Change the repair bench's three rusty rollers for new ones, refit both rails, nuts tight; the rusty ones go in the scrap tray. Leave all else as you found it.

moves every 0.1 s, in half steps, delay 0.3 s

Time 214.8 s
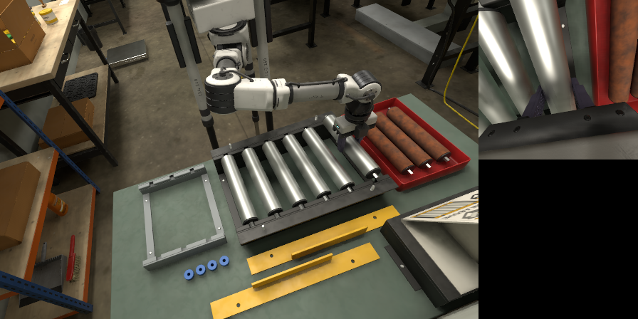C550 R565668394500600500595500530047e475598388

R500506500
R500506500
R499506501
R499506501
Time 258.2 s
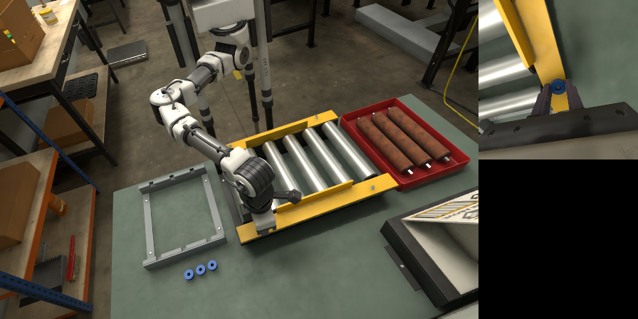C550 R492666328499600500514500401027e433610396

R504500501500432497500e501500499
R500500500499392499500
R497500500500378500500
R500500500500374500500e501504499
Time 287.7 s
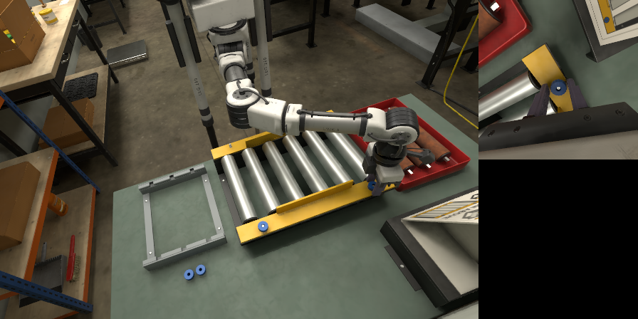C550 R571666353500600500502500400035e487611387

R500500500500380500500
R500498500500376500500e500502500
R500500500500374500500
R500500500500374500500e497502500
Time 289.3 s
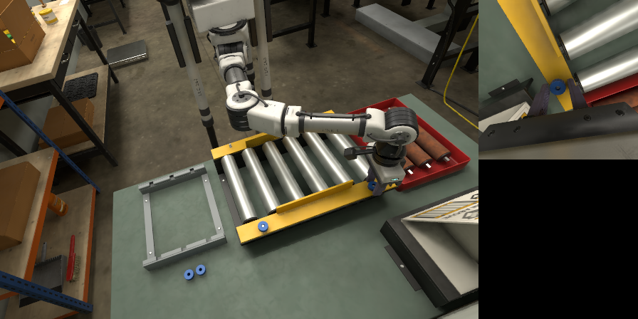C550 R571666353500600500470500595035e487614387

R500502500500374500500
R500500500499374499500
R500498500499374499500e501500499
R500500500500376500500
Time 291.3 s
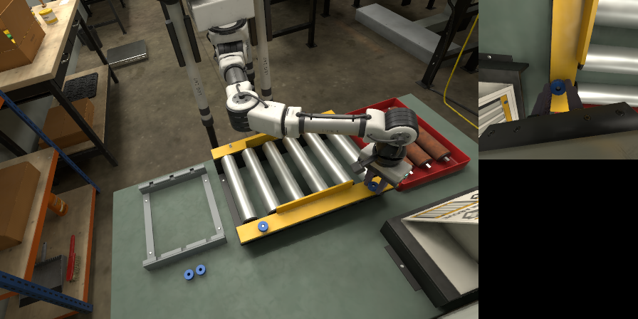C550 R571666353500600500451500587026e487613387

R501500501500626500500
R501500501500626500500e503494500
R501500501500624500500
R501500501500624500500e503494500
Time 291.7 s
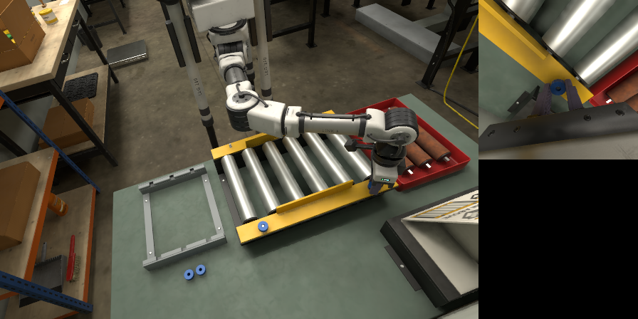C550 R571666353500600500538500593026e487613387

R501500501500626500500
R501500501500626500500e503496500
R501500501500626500500
R501500501500624500500e499494501
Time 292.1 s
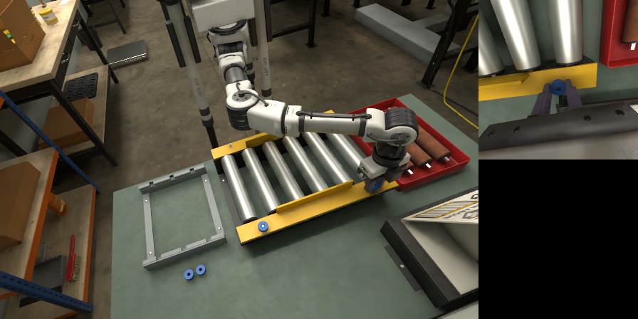C550 R571666353500600500596500528026e487612387

R501500501500624500500
R501500501500626500500e499494501
R501500501500622500515
R501500501500604500509e499494501
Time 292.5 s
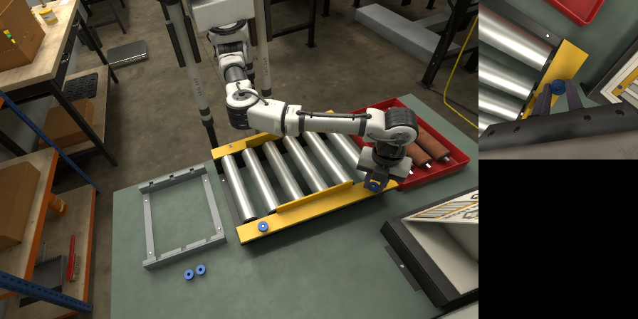C550 R571666353500600499582500442026e487612387

R501500501501574499500
R501500501501502499500
R501500501500432500500e500502500
R500500500500390500500
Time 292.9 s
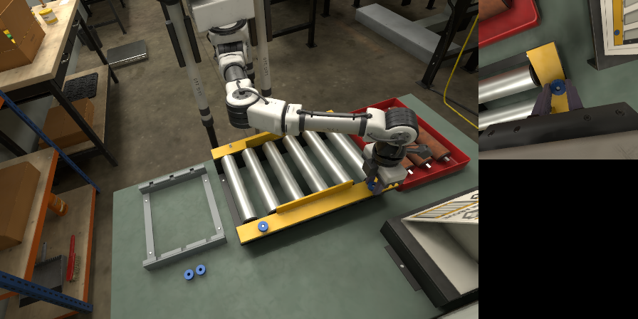C550 R571666353500600499516500401026e487611387

R500498500500378500500e500502500
R499500499500376500500
R500500500500376500500e500500500
R500500500500374500500
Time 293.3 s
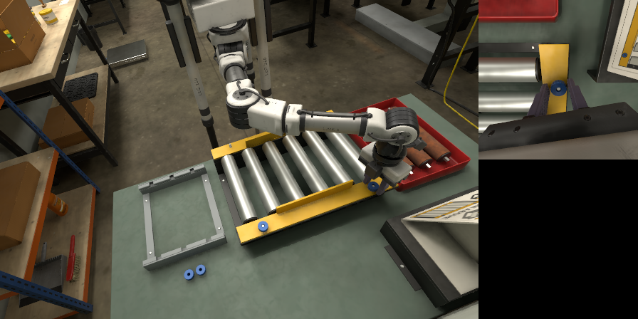C550 R571666353500600500560500420035e487611387

R500500500500374500500e500502500
R500502500500376500500
R500500500500376500500e500502500
R500500500500374500500
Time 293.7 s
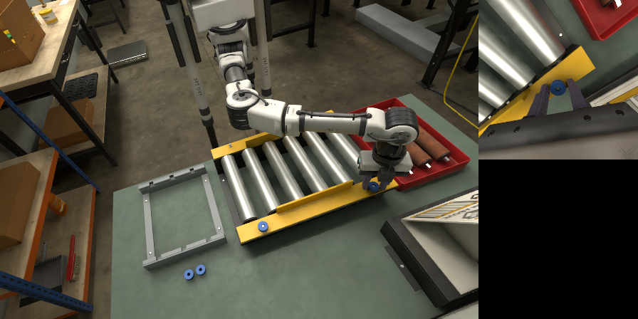C550 R571666353500600500600500508035e487612387

R500500500500374500500e503498500
R500500500500376500500
R500498500500376500500e503500500
R500500500500374500500
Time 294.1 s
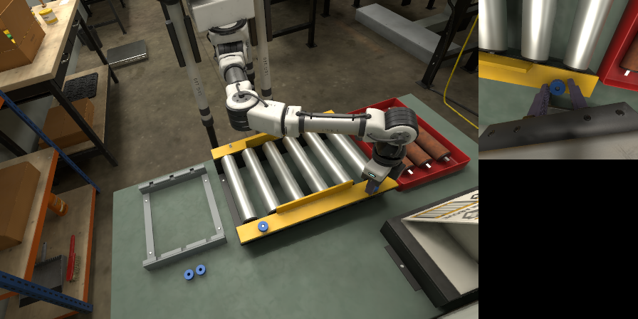C550 R571666353500600500556500583035e487613387

R500500500500374500500e503500500
R500500500500374500500
R500500500499376499500e501498499
R500500500499376499500
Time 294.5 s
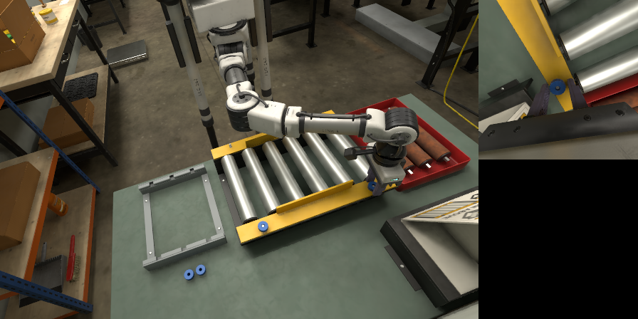C550 R571666353500600500480500598035e487613387

R499500499500374500500e500502500
R500500500500374500500
R500500500500376500500e503498500
R500502500500376500500
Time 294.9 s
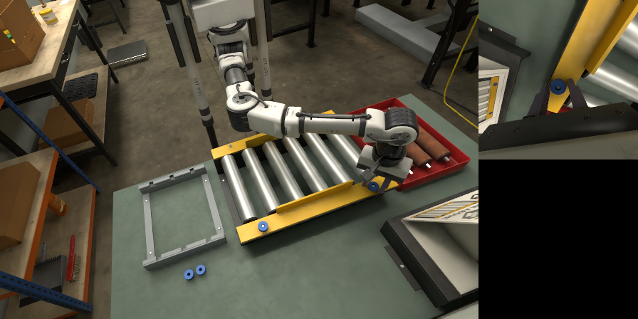C550 R571666353500600500411500546035e487614387

R500500500500378500480e503498500
R500500500500396500500
R500500500499420499500
R500500500500454500500
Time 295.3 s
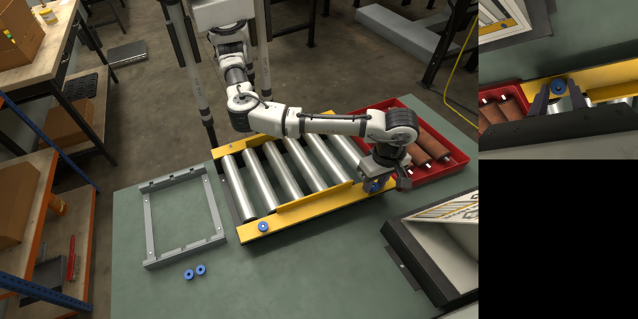C550 R571666353500600500414500450035e487614387

R501500501501482499500
hold
hold
hold
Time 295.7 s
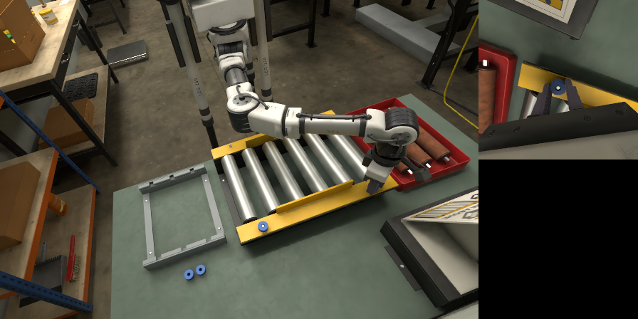C550 R571666353499600500438500421026e487615387

hold
R501500501500544500500e503494500
R501500501500590500500
R501500501500616500500e500496500
R501500501500622500500
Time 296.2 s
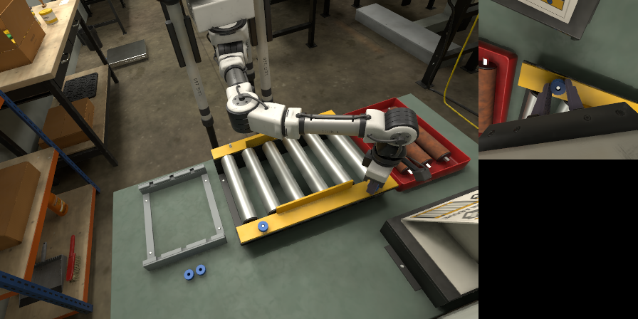C550 R571666353500600500437500422026e487615387

R501500501500626500500e500498500
R501500501500628500500
R501500501500628500500e503496500
R501500501500626500500
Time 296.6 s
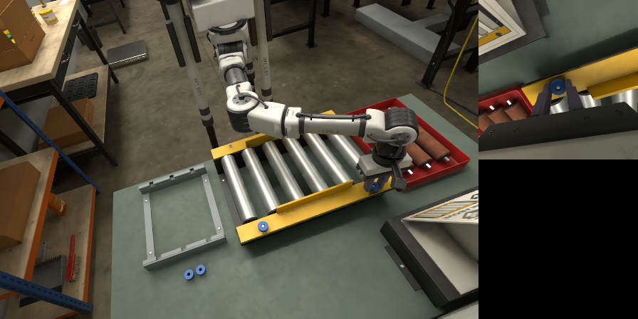C550 R571666353500600500400500493026e487614387

R501500501500626500500e500496500
R501500501500626500500
R501500501500626500500e503494500
R501500501500626500500
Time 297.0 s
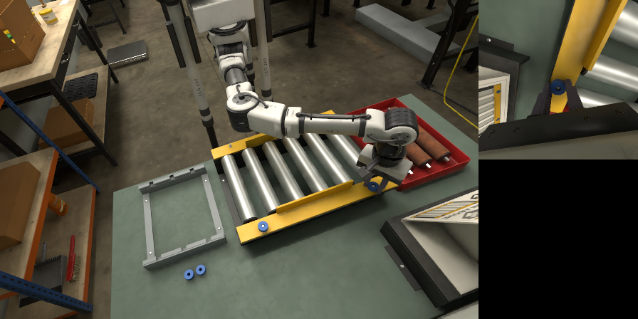C550 R571666353500600500432500574026e487614387

R501500501500628500500e503494500
R501500501500628500500
R501502501500626500500e503496500
R501500501500626500500
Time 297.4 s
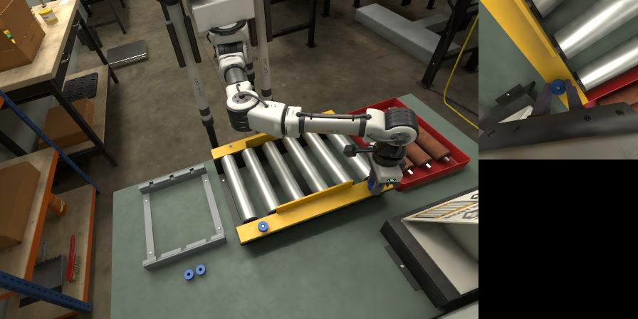C550 R571666353500600500516500599026e487613387

R501502501500626500500e503496500
R501502501500626500500
R501502501500626500500e503494500
R501500501500626500500
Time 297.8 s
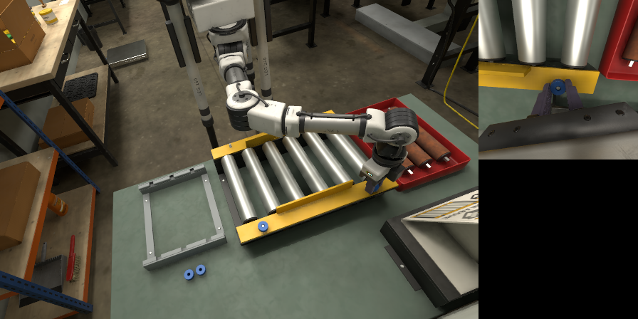C550 R571666353500600500587500549026e487613387

R501500501500626500500e503494500
R501500501500626500500
R501500501500626500500e503494500
R501500501500622500515
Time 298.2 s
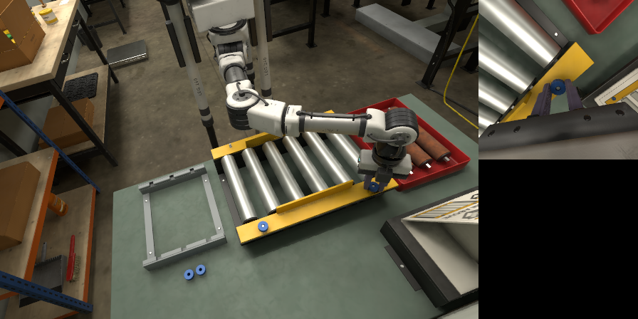C550 R571666353500600500593500462026e487612387

R501502501500606500509
R501502501500574500500e503496500
R501500501500504500500
R501500501500434500500
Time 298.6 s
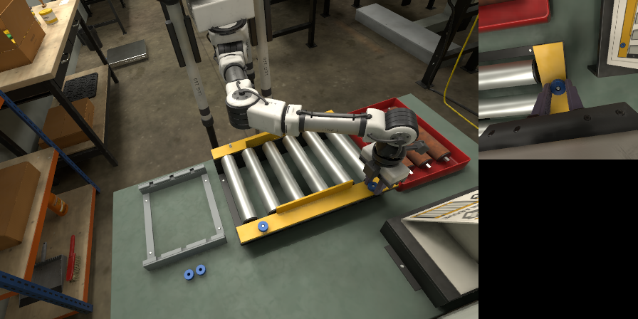C550 R571666353500600500531500405026e487611387

R500500500500392500500e500502500
R499500499500378500500
R500500500500376500500e500500500
R500500500500376500500
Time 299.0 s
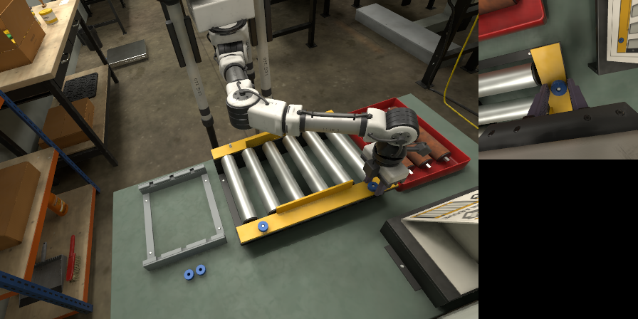C550 R571666353500600500541500409035e487612387

R500500500500374500500e500500500
R500500500500374500500
R500500500500374500500e500500500
R500500500500376500500
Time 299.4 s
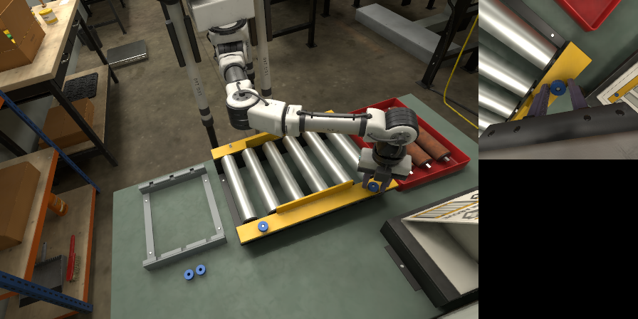C550 R571666353500600500597500474035e487612387

R499500499500376500500
R500502500500374500500e497504500
R500500500500374500500
R500498500500376500500e503496500
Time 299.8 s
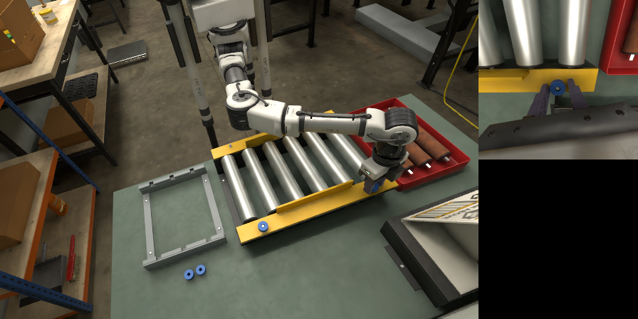C550 R571666353500600500580500560035e487612387

R500500500500376500500
R500500500500374500500e503500500
R500500500500374500500
R500500500500376500500e503500500
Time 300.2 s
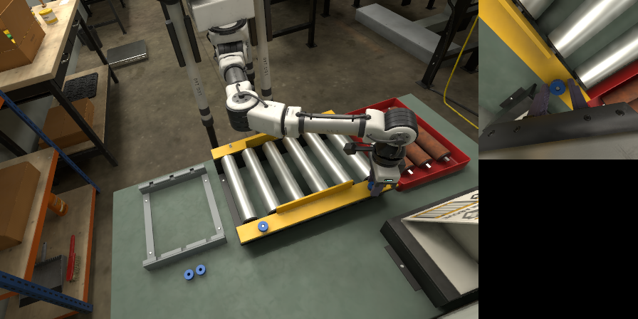C550 R571666353500600500503500600035e487613387

R500500500500376500500
R500500500499374499500e501502499
R500500500499374499500
R500500500500374500500e503498500
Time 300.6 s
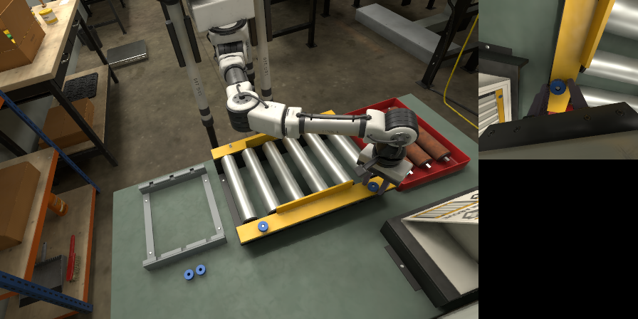C550 R571666353500600500417500556035e487614387

R500500500500376500500
R500500500500378500480e503498500
R500502500500396500500
R500500500500428500500
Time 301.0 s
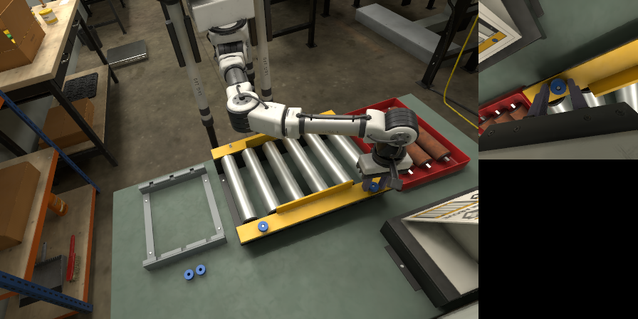C550 R571666353500600500402500480035e487614387

R500500500500498500500e500498500
R501500501500568500500e500494500
R501500501500608500500
R501500501500622500500e500498500
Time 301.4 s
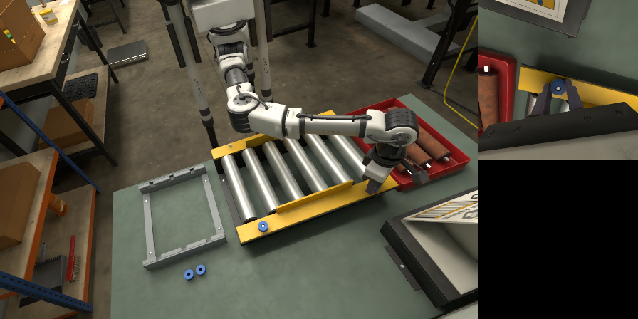C550 R570666353499600500432500426026e487615387

R501500501500624500500
R501500501500626500500e500498500
R501500501500626500500
R501500501500626500500e500494500
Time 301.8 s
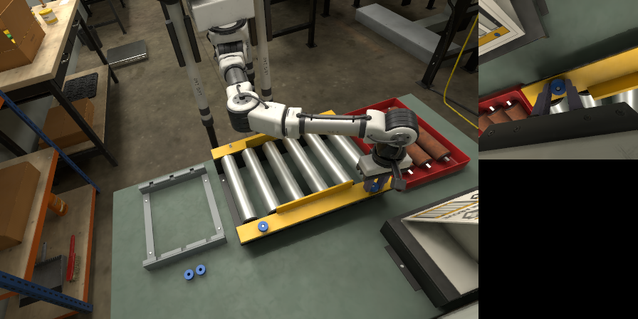C550 R571666353500600500400500505026e487614387

R501500501500624500500
R501500501500624500500
R500500500500626500500e501500499
R501500501500626500500
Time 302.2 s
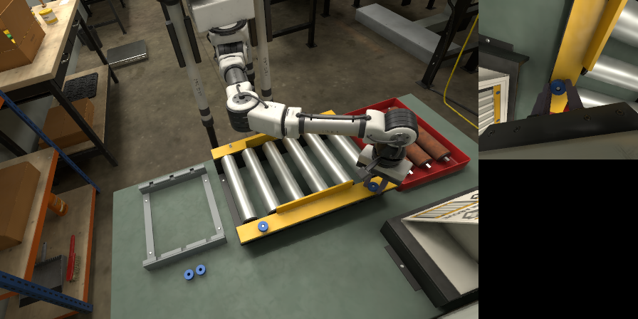C550 R571666353500600500433500574026e487614387

R501500501500624500500e500494500
R501500501500624500500
R501500501501626501500e501496501
R501500501501626501500
